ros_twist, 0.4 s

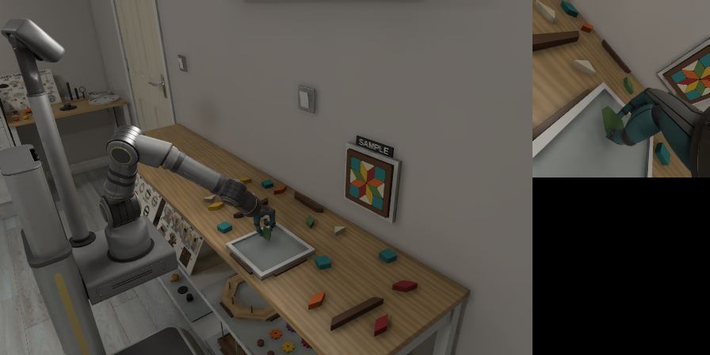R 426 -258 52, 3 0 -100, 100 1 3, 13, tips 12 21 105, 12 57 105, 5 37 55. Base. Camera -150 -1150 764, 49 75 -44, 82 -57 -5

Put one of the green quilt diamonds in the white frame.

twist: {linear: {x: -0.001, y: 0.001, z: -0.050}, angular: {x: -0.04, y: 0.01, z: 0.02}}
gripper: {position: 0.000}
thumb: {thumb_x: 0.000, thumb_y: 0.000, thumb_z: 0.000}
index: {index_x: 0.000, index_y: 0.000, index_z: 0.000}
middle: {middle_x: 0.000, middle_y: 0.000, middle_z: 0.000}
cmd_vel: {linear: {x: 0.000, y: 0.000}, angular: {z: 0.000}}
